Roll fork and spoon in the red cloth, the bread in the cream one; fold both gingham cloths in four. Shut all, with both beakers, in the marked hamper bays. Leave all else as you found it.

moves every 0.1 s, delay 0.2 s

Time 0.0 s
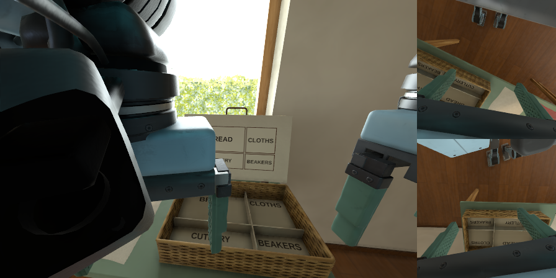C520 R553539284499600500401499485110e619493245 L488541277500600500401500486110e413505271 E492520

hold
E510505
E532517
E557530
E568536
E556530
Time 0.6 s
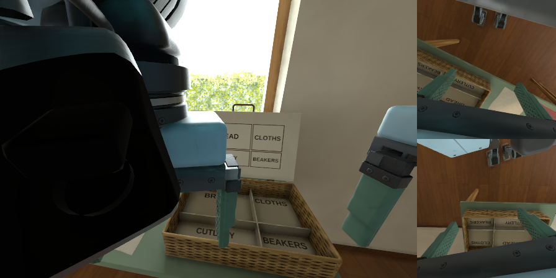C522 R556539281499600500400499492110e619493237 L491540278500600500400500493110e416504277 E495522

hold
hold
hold
hold
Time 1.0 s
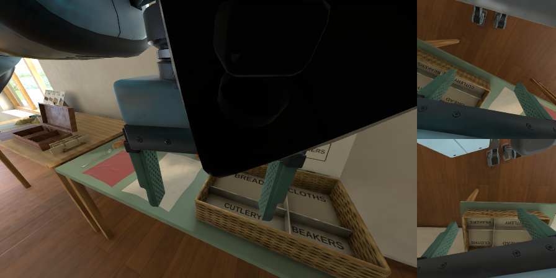C529 R565537268499600500401499514110e617491211 L502538279500600500401500515110e428502295 E508529

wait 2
L498500500
L490501500
L479503501
L468505501
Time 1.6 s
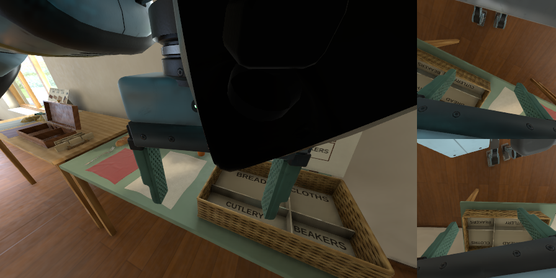C529 R566536267499600500401499515110e617491210 L502538279500600500401500516110e428502296 E509529

L459506502e461510497
L456506502e457512494
L456506501e457514492
L457506501e459516491
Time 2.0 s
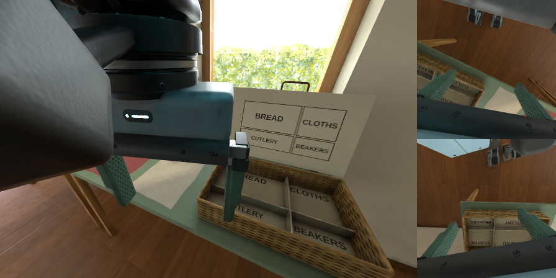C529 R566536267499600500401499515110e617491210 L489540280500600500401500516110e416506295 E509529

L457505501e459517489
L456506501e459519486
L456506502e460520483
L456506502e462522481
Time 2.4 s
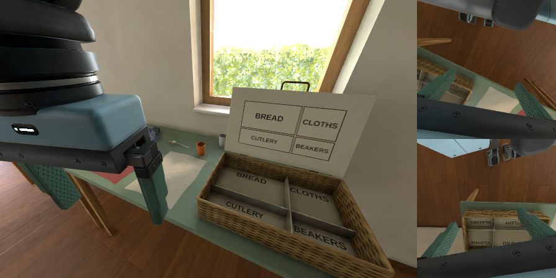C529 R566536267499600501401499515110e617490210 L473542280501600501401501515110e397512291 E509529

L456506501e464522478
L456506501499499501500e465523476
L456506502e467523473
L456507502e468521467
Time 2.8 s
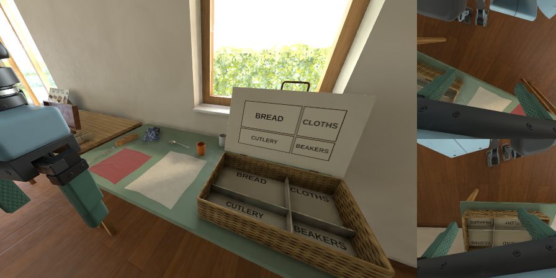C529 R566536267499600500401499515110e617491210 L451545281501600501401501515110e380522283 E509529

L458506501e469513458
L465504501e475505458
L474503501e483503467
L486502501e492502483
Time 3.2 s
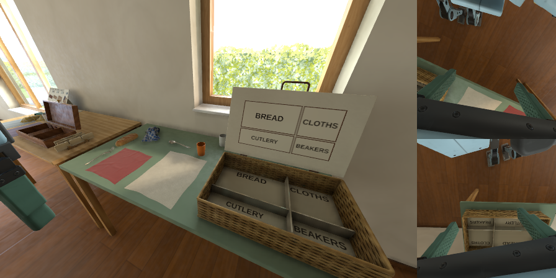C529 R566536267499600500401499515110e617491210 L432548282500600500401500515110e366530267 E509529

Le498501496
L500500501500500500500
hold
E502501
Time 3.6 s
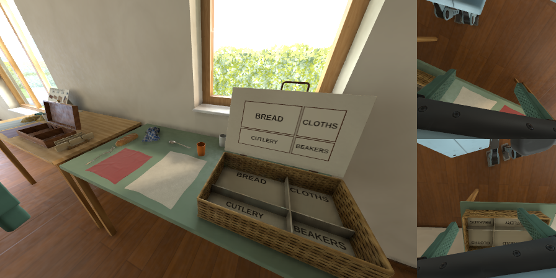C529 R566536267499600500401499515110e617491210 L425549282500600500401500515110e362532259 E509529

E517505
E542513
E563519
E566520
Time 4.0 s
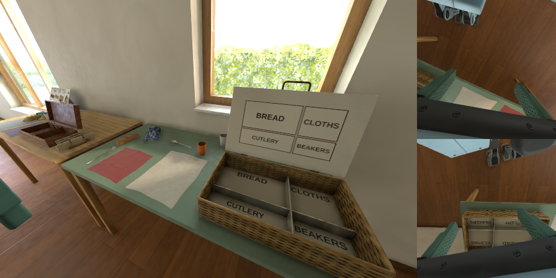C530 R566536266499600500401499517110e617490208 L426549283500600500401500516110e362532261 E510530

E547514
hold
hold
hold
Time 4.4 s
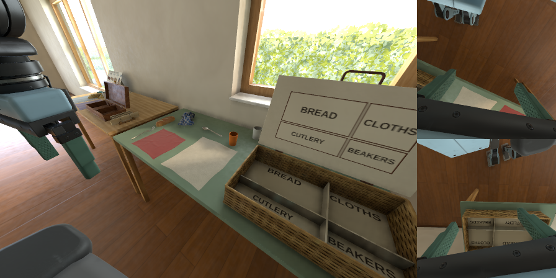C534 R573535249500600501409499541110e607489181 L441547301500600500408500540110e374530295 E524534

hold
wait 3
B500501500
B501503499
B501505499
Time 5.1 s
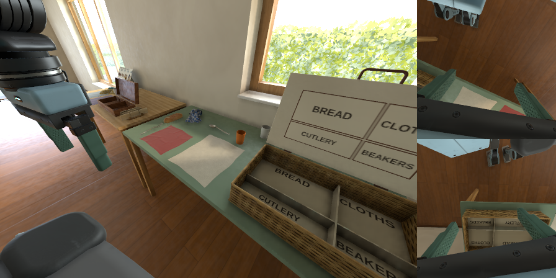C534 R573535247500600501410499544110e606489178 L443547303500600500410500543110e376530299 E526534

B501507499
B502508499
B502510498
B503512497
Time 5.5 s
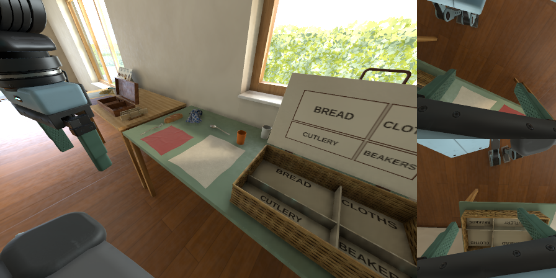C534 R573535247499600501410499544110e606489177 L443547303500600500410500543110e376530299 E526534

B503514497
B503516497
B504518497
B504520496
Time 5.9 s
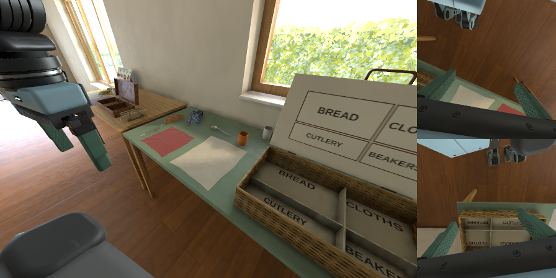C534 R573535247499600501410499544110e606489177 L443547303500600500410500543110e376530298 E526534

B504521496
B505523495
B506525495
B506526495
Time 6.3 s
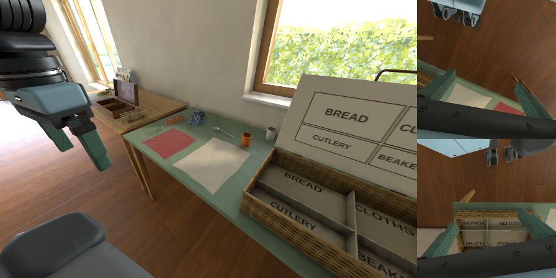C534 R573535247499600501410499544110e607489177 L443547303500600500410500543110e377530298 E526534

B506527495
B506529494
B506530494
B506532494
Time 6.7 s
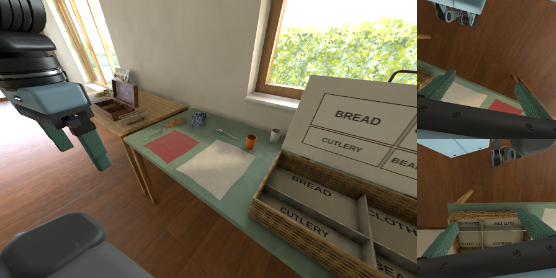C534 R573535247499600501410499544110e607489177 L443547303500600500410500543110e377530298 E526534

B507533494
B507534493
B508535493
B508536493
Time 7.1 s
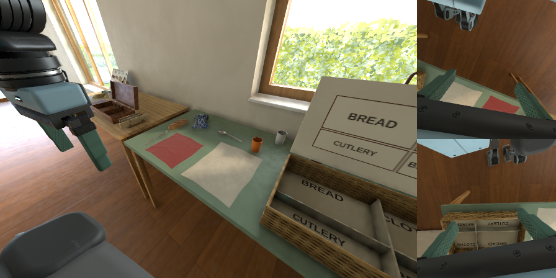C534 R573535247500600501410499544110e607489177 L443547303500600500410500543110e377530298 E526534

B508537493
B508538493
B508538493
B508539492
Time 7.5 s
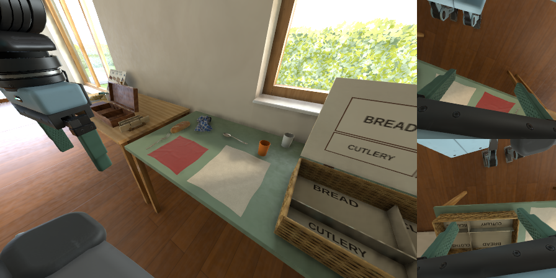C534 R573535247499600501410499544110e605489178 L443547303500600500410500543110e376530299 E526534

B508540492
B509540492
B509540492
B509540492
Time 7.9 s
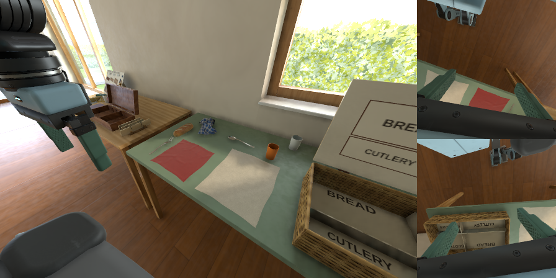C534 R573535247500600501410499544110e608489177 L443547303500600500410500543110e377530297 E526534

B509541492
B509541492
B508541492
B508541492
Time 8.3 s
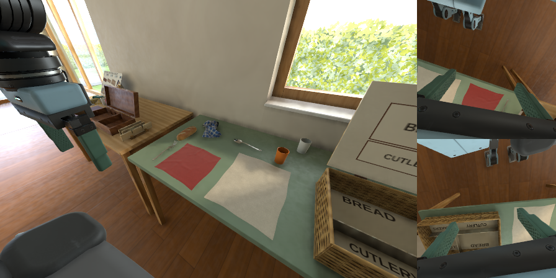C534 R573535247499600501410499544110e608489177 L443547303500600500410500543110e377530297 E526534

B509541492
B509541492
B509540493
B509540493
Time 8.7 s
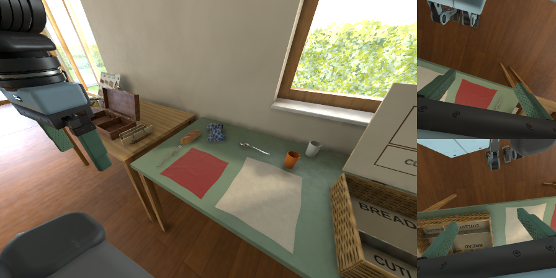C534 R573535247500600501410499544110e608489177 L443547303500600500410500543110e377530298 E526534

B508539492
B508539492
B508538493
B508537493
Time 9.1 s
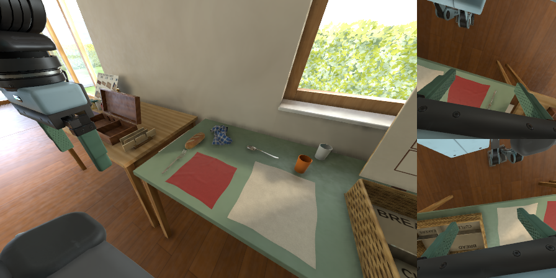C534 R573535247499600501410499544110e606489177 L443547303500600500410500543110e376530299 E526534

B508536493
B508535493
B507534493
B507533493
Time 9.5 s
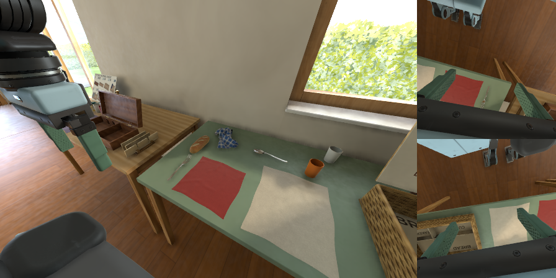C534 R573535247500600501410499544110e606489177 L443547303500600500410500543110e376530299 E526534

B507532494
B507531494
B506529494
B506528494
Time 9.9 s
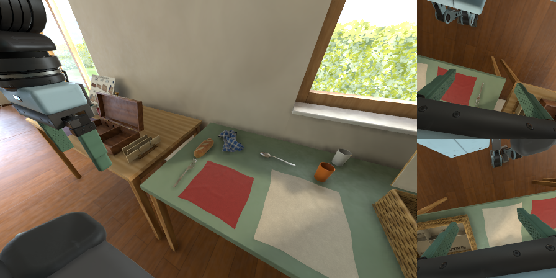C534 R573535247500600501410499544110e607489177 L443547303500600500410500543110e377530298 E526534

B505526495
B505524496
B505523496
B505522496
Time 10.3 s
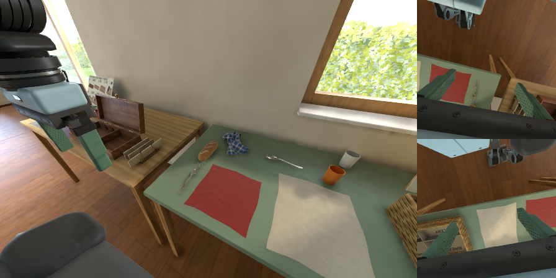C534 R573535247500600501410499544110e607489177 L443547303500600500410500543110e377530298 E526534

B504520496
B504518496
B503517497
B503515497
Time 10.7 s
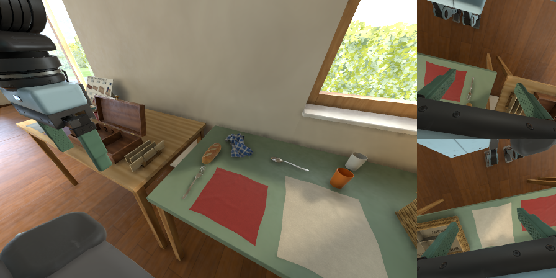C534 R573535247500600501410499544110e607489177 L443547303500600500410500543110e377530298 E526534

B503513497
B502510498
B502509499
B501507499
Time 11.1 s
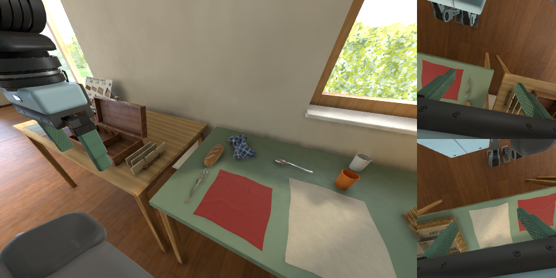C534 R573535247500600501410499544110e606489177 L443547303500600500410500543110e376530298 E526534

B501505499
B501503499
hold
hold
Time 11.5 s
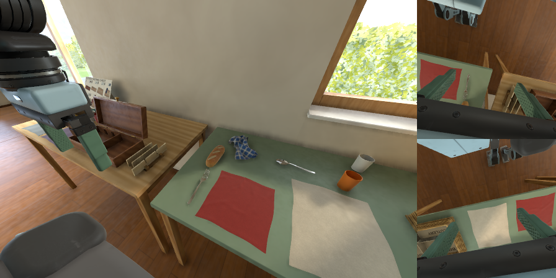C534 R573535247500600501410499544110e606489177 L443547303500600500410500543110e376530299 E526534

hold
hold
hold
L500500500
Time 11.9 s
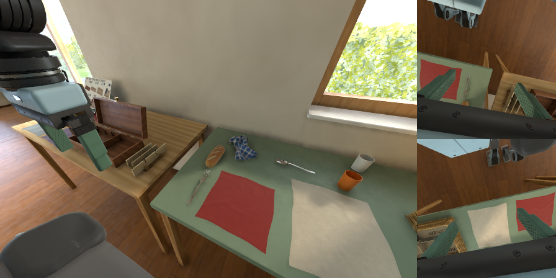C534 R573535247500600501410499544110e606489178 L443547303500600500410500543110e376530299 E526534

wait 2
E491504
E468514
E437528
E414538
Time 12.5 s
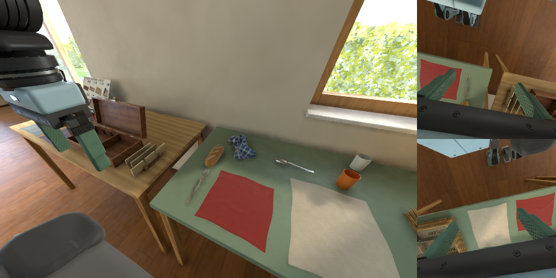C535 R573535248500600501409499542110e607489179 L442547302500600500409500541110e375530297 E525535

E411539
E431531
hold
hold
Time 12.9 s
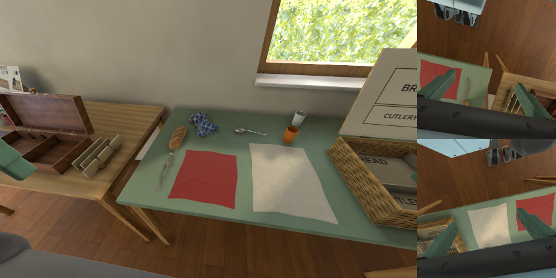C543 R564532272499600500400499510110e618486218 L423544279500600500400500509110e361527252 E506543

hold
hold
hold
hold
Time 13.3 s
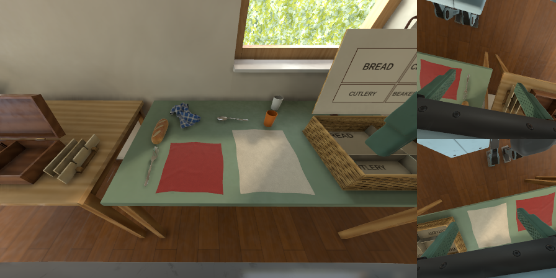C546 R560531278499600500400499500110e619486229 L419544272500600500400500500110e359527239 E500546

hold
E500508
E500529
E500554
E500567
E500558
hold
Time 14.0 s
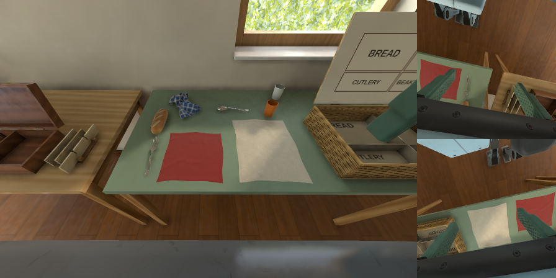C551 R560530279499600500400499500110e619484230 L419542273500600500400500500110e359525240 E500551

hold
hold
hold
hold
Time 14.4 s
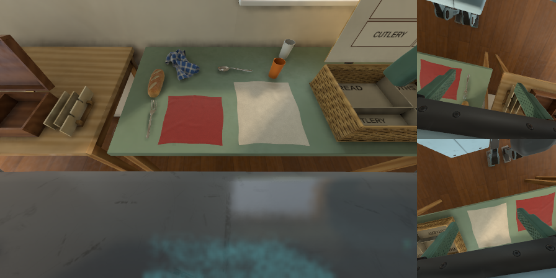C563 R560527281499600500400499500110e619481232 L419539275500600500400500500110e359522242 E500563

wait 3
R499500500500501502500
R498500500500502504500
R496501500499503507500e504504496
R494501501499505510500e506505494
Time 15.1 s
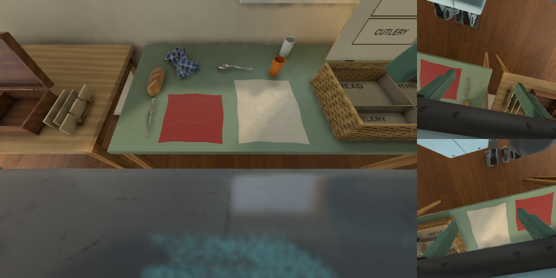C563 R560527281497600500400497501110e620481232 L419539275500600500400500500110e360522242 E500563

R492499502499507513500e509507494
R491497502499508516500e511509493
R489497504499509518500e512512492
R488494505498511521500e514515491
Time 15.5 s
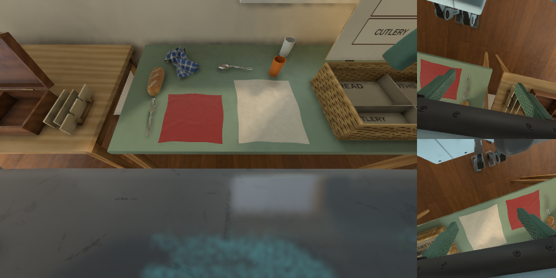C563 R557527281481598500402481510110e622484231 L419539275500600500400500500110e360522242 E500563

R487490507497513524500e516518491
R487486509497514527500e517520490
R488483512495516530500e518523491
R491477515494517532500e518525492
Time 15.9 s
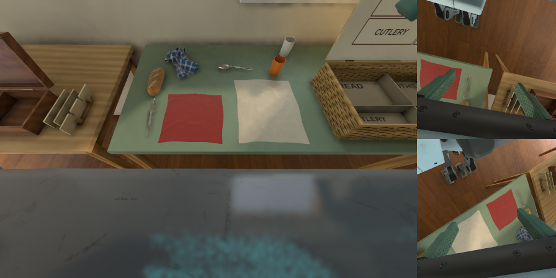C563 R551523284450587502417451527110e628490227 L419539275500600500400500500110e359522242 E500563

R495473519493518534500e517527492
R499470523491519535500e517530494
R505468527488519537500e517533497
R512468531486519539500e517535499
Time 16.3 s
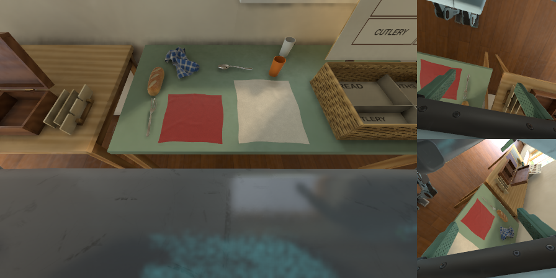C563 R548513291417554513458424550110e636500223 L419539275500600500400500500110e359522242 E500563

R520470536484520540500e516537501
R526476539481519540500e514539504
R531484543478518540500e512541508
R534494547474517539500e510540510
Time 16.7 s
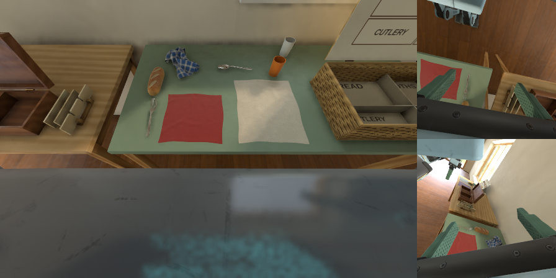C563 R554500305406506532520432571110e643515223 L419539275500600500400500500110e359522242 E500563

R534506550471516538500e507539515
R530521551468514537500
R524535550465512535500
R514549548463509532500
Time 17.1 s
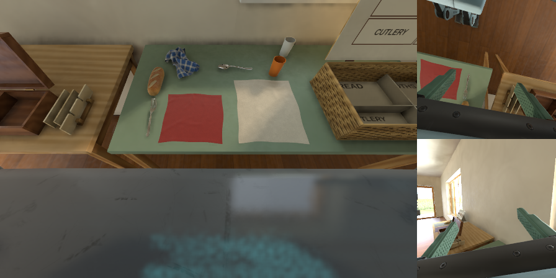C563 R568500326423474558563489577110e647532227 L419539275500600500400500500110e359522242 E500563

R502561544460507529500
R488569536459505525500
R477573527458503521500
R472571521458502519500e489521534
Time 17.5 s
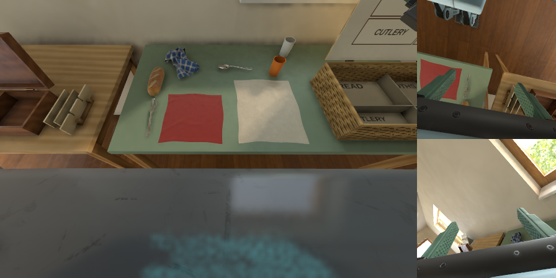C563 R572523345443483580560558555110e647548238 L419539275500600500400500500110e359522242 E500563

R474560518459504517500e488513535
R478550515461507516500e487509534
R478544511463508513500e485505535
R477541506465509510500e484500535
